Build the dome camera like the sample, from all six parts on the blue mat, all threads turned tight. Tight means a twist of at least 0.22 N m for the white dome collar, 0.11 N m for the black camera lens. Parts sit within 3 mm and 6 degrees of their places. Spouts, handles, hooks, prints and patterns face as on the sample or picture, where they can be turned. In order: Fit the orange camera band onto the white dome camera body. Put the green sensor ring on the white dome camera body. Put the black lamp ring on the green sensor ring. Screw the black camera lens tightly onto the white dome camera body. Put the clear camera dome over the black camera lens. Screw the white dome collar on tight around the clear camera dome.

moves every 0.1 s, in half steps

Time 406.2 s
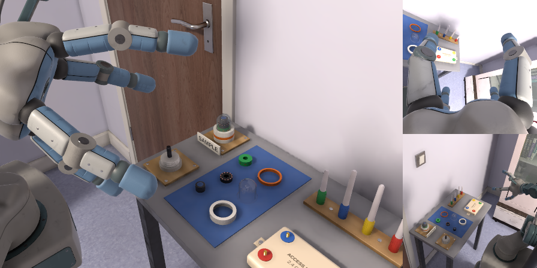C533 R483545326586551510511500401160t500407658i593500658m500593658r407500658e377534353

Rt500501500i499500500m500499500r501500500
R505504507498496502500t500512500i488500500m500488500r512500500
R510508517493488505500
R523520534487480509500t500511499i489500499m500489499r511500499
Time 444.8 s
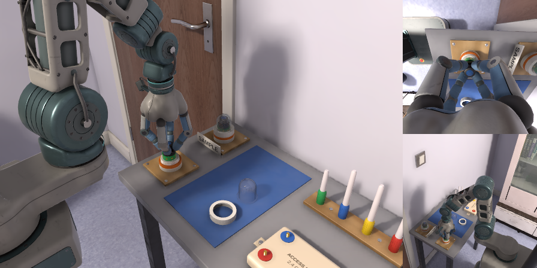C533 R474627430500600500598500481018t500481657i518500657m500518657r481500657e445508392

R500498498498614500500
R500498498500614500500
R500498498500614500500
R500498498500614500500
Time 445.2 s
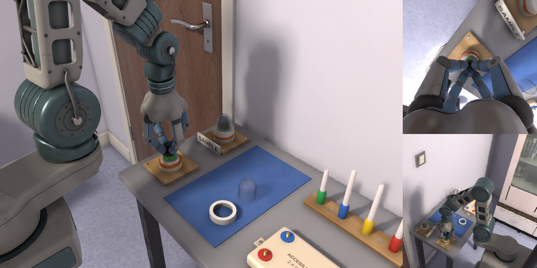C533 R474627430499600500552500414018t500481657i518500657m500518657r481500657e442508394

R500498498498614498500
R500498498498614498500
R500498498500610500500
R500498498500592500500
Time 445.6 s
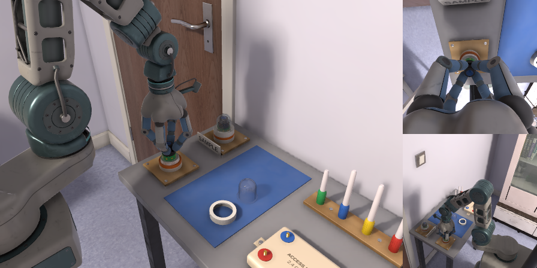C533 R474627430499600500474500403018t500481657i518500657m500518657r481500657e439508397

R500498500500570500500t500507497i488500494m500488494r512500494e482502514
R500498500500546500500t500502499i496500498m500496498r504500498
R500498498500526498500t500499500i501500500m500501500r499500500
R500498498500512500500t500497500i503500500m500503500r497500500
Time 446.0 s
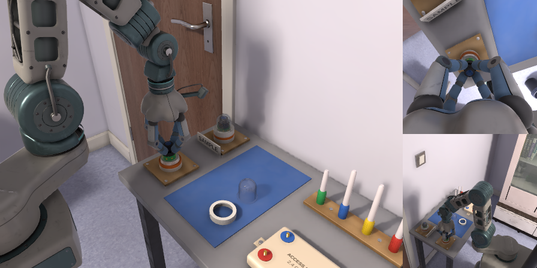C533 R474627429500600500446500416021t500480657i519500657m500520657r479500658e437508399

Rt500495500i505500500m500505500r495500500
R500500500t500493500i508500500m500507500r493500500
hold
Rt500497500i504500500r497500500
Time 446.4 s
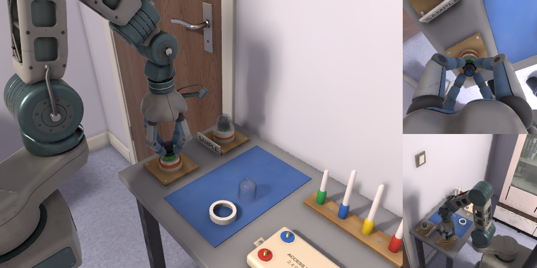C533 R474627429499600500446500416035t500473657i527500657m500526657r473500658e437508399

R500500500500494500500e493500507
R500500500500474500500e493500507
R500500502500450498500
R500500500500420500500
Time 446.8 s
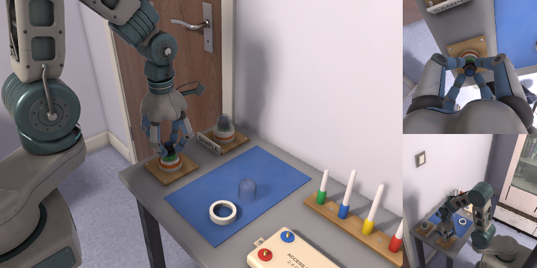C533 R474627430500600500469500405036t500472657i527500657m500527657r473500658e436508400

R500500498500398500500
R500500500500388500500
R500500500500386500500
R500500500500386500500
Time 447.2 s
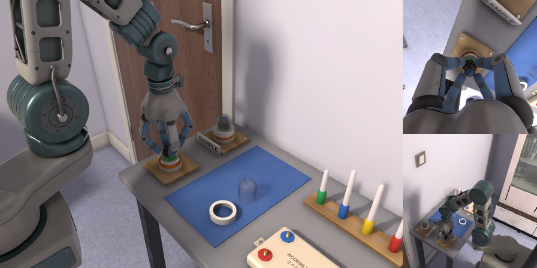C533 R474627429500600500548500412036t500472657i527500657m500527657r473500658e438508398

R500500500500386500500
R500498500500386500500
R500500500500386502500
R500500498500386502500
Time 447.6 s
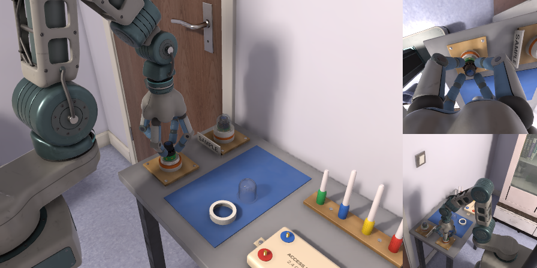C533 R474627430500600499597500477036t500472657i527500657m500527657r473500658e441507396

R500500500500388500500
R500500500500388500500
R500500500500386500500
R502500500500386502500
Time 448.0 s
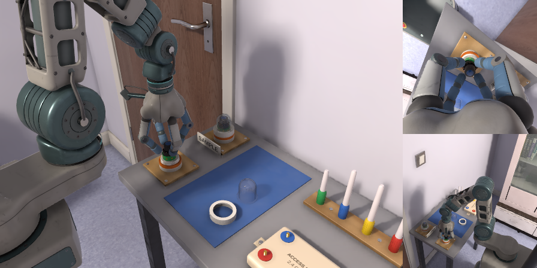C533 R474627430500600500583500556036t500472657i527500657m500527657r473500658e444507393

R500500500500386502500
R500500500500386500500
R500500500500386500500
R500498500500386500500
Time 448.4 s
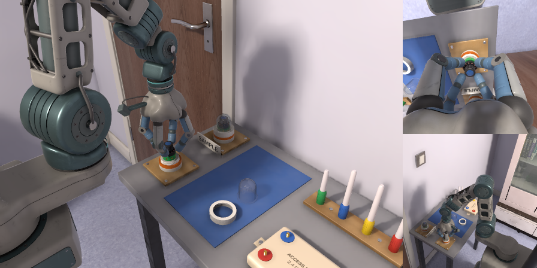C533 R474627429500600499514501599036t500472657i527500657m500527657r473500658e447508390

R500500500500386500500
R500500500500386500500
R500500500500386502500
R500500500500386502500
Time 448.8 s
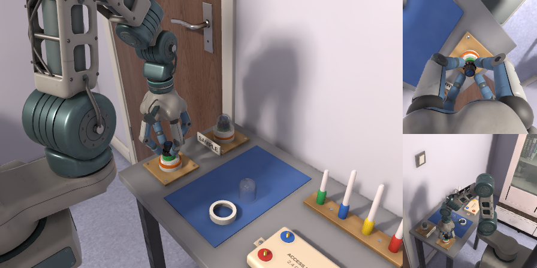C533 R474627430500600499436500577036t500472657i527500657m500527657r473500658e450508388

R500500500500390500500t500504500i495500500m500495500r505500500
R500500500500408500500
R500498500502432500500t500504500i495500500r505500500
R500500498502462500500t500504500i495500500m500495500r505500500
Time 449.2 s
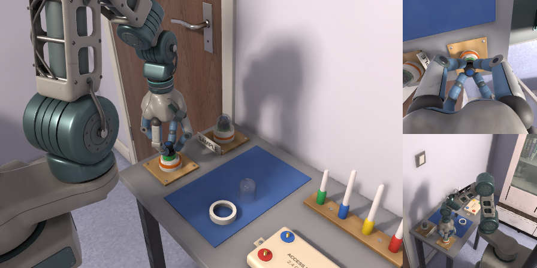C533 R474627430500600500404500527027t500477657i523500657m500522657r478500658e452508386

R500500498500484500500t500504500i495500500m500495500r505500500
R500500500500498500500t500504500i495500500m500495500r505500500
R500500500500508500500t500504500i495500500m500499500r500500499
R500500500500528500500t500501499i497500498m500497498r504500498
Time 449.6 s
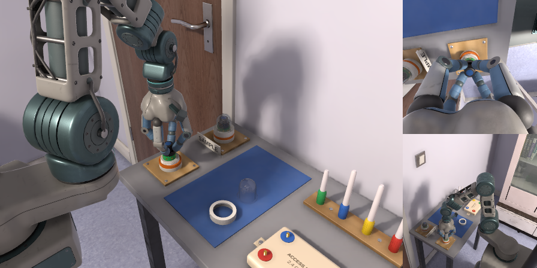C533 R474627429500600500404500528021t500480658i519500658m500520658r479500658e452508386

R500500500500552500500t500505497i491500495m500490495r511500494
R500500500500580500500t500509496i485500492m500484492r518500492
R500500500500602500500t500510495i484500491m500483491r518500491
R500500500500612500500i484500492
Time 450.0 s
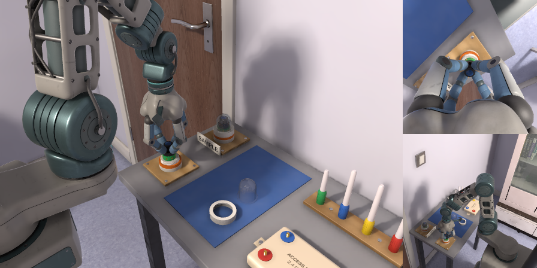C533 R474627430500600500438500578018t500481656i518500657m500518657r481500657e451508387

R500498500500614500500
R500498500498614500500m500484492
R500498500498614500500
R500498498500614500500
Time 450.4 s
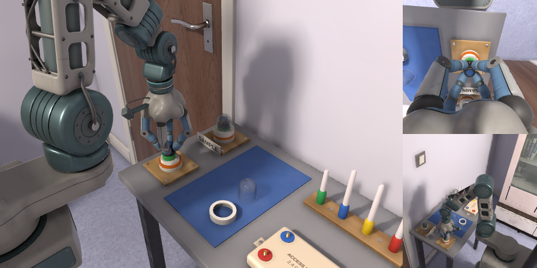C533 R474627430500600499516501599018t500481656i518500657m500518657r481500657e448508390

R500498498500614500500
R500498498500614500500
R500498498500614500500
R500498498500614500500
